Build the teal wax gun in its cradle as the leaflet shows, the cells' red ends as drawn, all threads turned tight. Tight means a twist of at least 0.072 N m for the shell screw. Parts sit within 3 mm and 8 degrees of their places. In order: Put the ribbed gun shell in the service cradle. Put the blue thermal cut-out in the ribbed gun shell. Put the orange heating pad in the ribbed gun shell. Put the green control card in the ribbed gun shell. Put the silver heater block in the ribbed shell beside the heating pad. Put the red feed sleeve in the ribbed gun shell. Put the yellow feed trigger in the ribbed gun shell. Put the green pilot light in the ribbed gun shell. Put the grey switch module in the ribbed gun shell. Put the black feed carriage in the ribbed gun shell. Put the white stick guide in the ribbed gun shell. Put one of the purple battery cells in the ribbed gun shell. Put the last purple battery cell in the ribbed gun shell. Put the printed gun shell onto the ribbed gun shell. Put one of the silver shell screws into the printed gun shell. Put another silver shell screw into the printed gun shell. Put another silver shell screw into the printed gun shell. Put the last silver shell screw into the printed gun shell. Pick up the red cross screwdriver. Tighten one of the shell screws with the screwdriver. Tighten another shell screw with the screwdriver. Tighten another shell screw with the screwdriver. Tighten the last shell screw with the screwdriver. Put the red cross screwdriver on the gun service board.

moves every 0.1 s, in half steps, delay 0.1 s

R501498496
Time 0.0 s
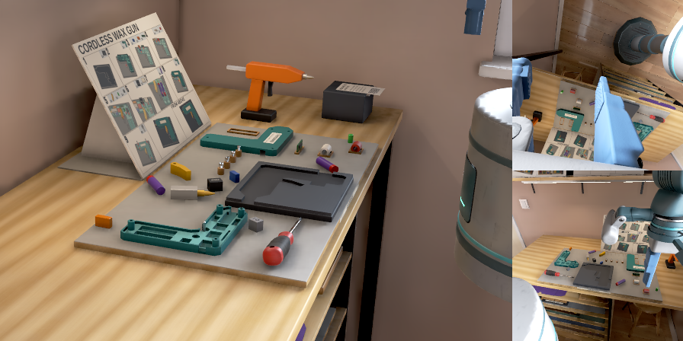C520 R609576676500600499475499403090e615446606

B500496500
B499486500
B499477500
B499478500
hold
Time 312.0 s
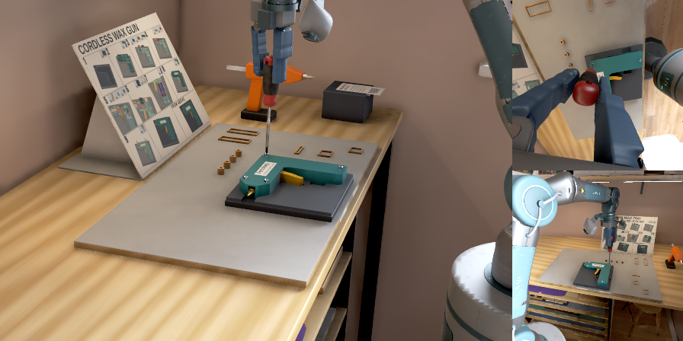C520 R513602664503600502569499428031e583525602

R480504488500622500500
R481504493499624502500
R484502498499624504500
R485502502501624504500
R486502506501624504500
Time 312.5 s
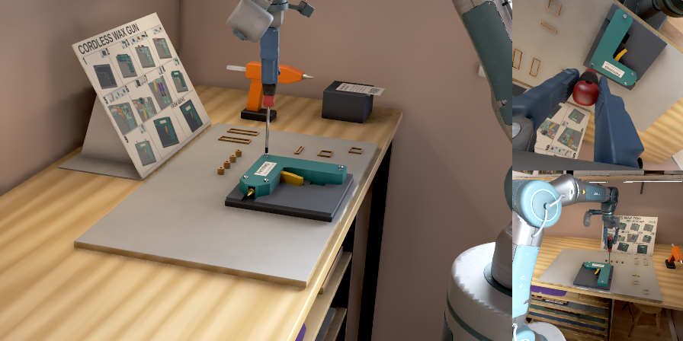C520 R508602663505600498470500404031e578527604

R487502509501624502500
R490502512501624502500
R494502515501624502500
R498502516503624503500
R502502515504624501500
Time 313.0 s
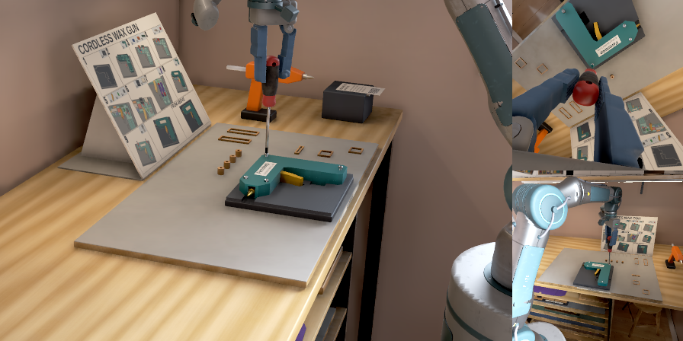C520 R506602666502600495402501482031e577530607

R504502514502624499500
R508500515502624499500
R513500514502626499500
R516500509502626499500
R515500506502624499500
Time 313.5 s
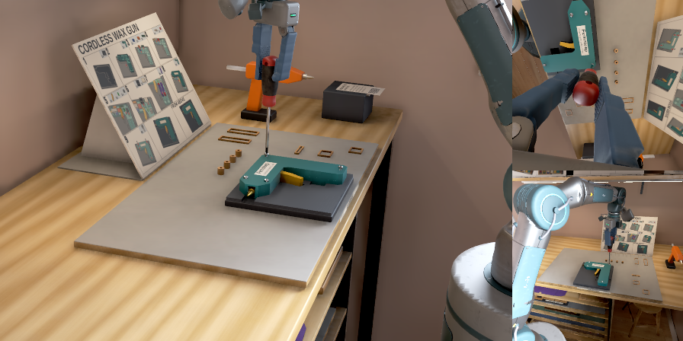C520 R507602670498600497440501580031e579528608

R514500502501616498500
R508500500501576498500
hold
R501500498500504500500
hold
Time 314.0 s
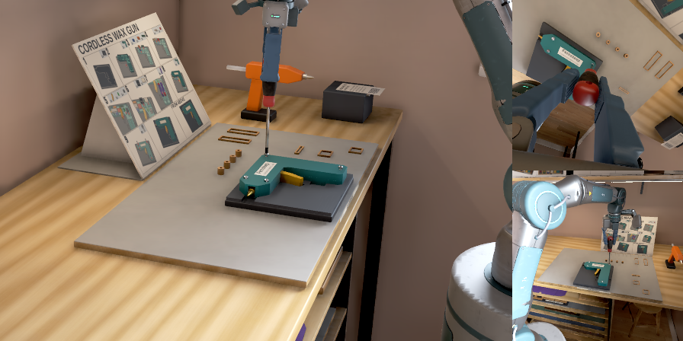C520 R509602671498600500501500600031e580528607

hold
R499494498500492500500
R493490496500478500500
R490490493500438500500
R489496489499402502500
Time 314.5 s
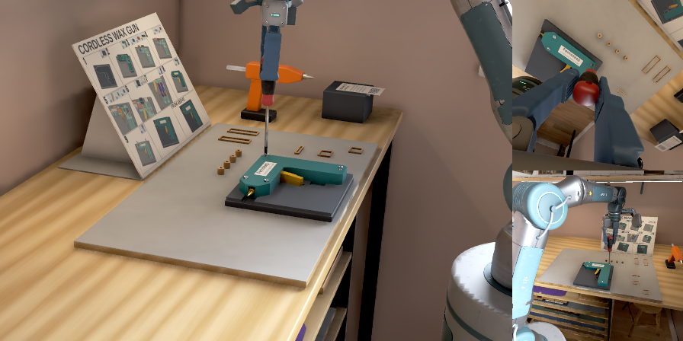C520 R507601670498600499483501598031e579528607

R490500485501382502500
R492498483501378502500
R495496480499376502500
R499496481498378501500
R503498480498378501500
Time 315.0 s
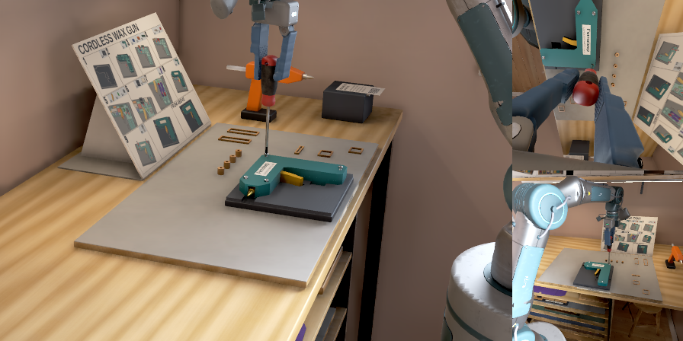C520 R505602667500600497405501533031e578529607

R505498481499378502500
R510496480499378502500
R513496483498378499500
R516498488498376499500
R517498490501376498500
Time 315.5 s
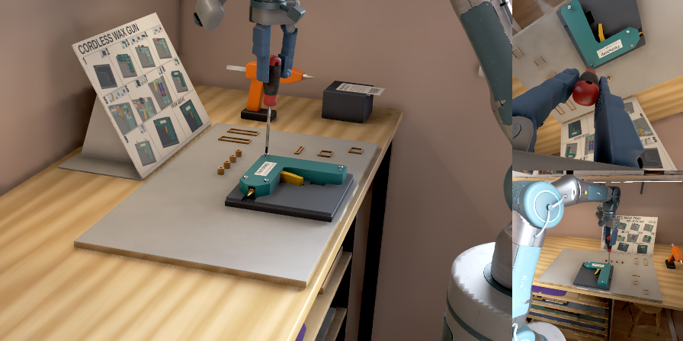C520 R507602663502600497427499432031e579527604

R519496493501376498500
R520496495501376498500
R518498501498376499500
R517498507500378500500
R516496509501378498500
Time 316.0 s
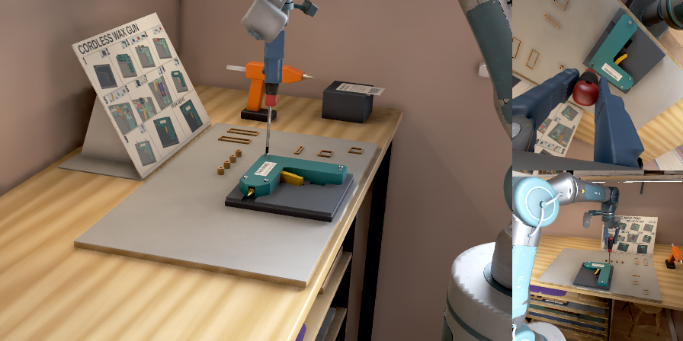C520 R511602663503600500526499404031e582525602

R514496510501376498500
R509498511502376499500
R506498514502376499500
R503498513502376501500
R501498511502384499500
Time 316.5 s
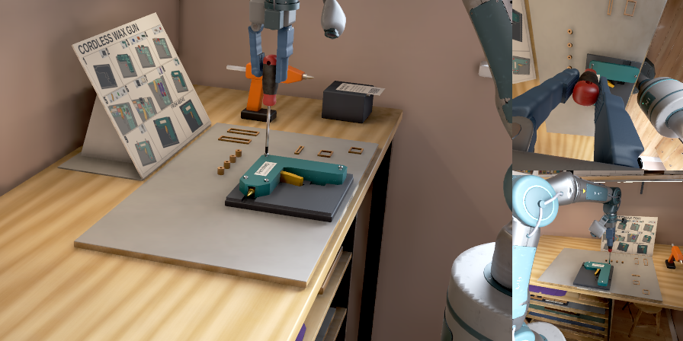C520 R513602667501600502598499479031e583525603

R502502501502426499500
R502504492502478501500
R502502486502544501500
R501502482500594500500
R495502480498622499500
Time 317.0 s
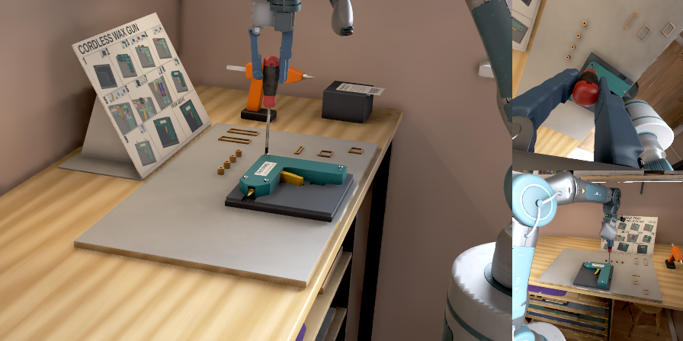C520 R513602666502600504598499481031e584524602

R493502481498626501500
R490502485498628501500
R487502486499628504500
R486502490499628504500
R483502493501626502500
